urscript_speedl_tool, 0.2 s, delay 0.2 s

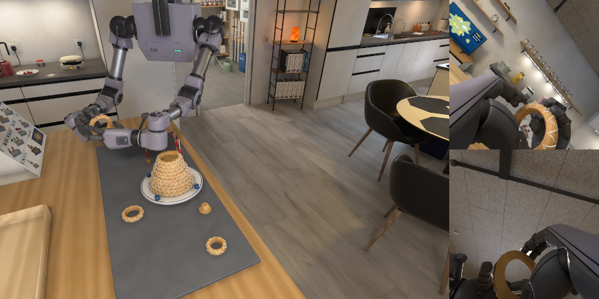R -468 450 903, 73 0 -68, -11 -99 -12, 76, tips 15 0 125, 25 91 126, 5 91 125, -12 43 56, -28 40 50. L -456 452 889, -76 0 65, 64 11 76, 93, tips 15 8 124, 25 -98 127, 5 -102 125, -11 -40 66, -27 -37 60. Base. Camera 1583, 0 53 85, 100 -1 0

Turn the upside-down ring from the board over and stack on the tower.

speedl(in_tool([0.000, 0.000, 0.000, 0.00, 0.00, 0.00]), a=5) # right
rq_move(93) # right
set_thumb([0.000, 0.000, 0.000]) # right
set_index([0.000, 0.000, 0.000]) # right
set_middle([0.000, 0.000, 0.000]) # right
set_ring([0.000, 0.000, 0.000]) # right
set_little([0.000, 0.000, 0.000]) # right
speedl(in_tool([0.000, 0.000, 0.000, 0.00, 0.00, 0.00]), a=5) # left
rq_move(11) # left
set_thumb([0.000, -0.008, 0.000]) # left
set_index([0.000, 0.000, 0.000]) # left
set_middle([0.000, 0.007, 0.000]) # left
set_ring([0.000, 0.000, 0.000]) # left
set_little([0.000, 0.000, 0.000]) # left
set_base([0.000, 0.000, 0.00])
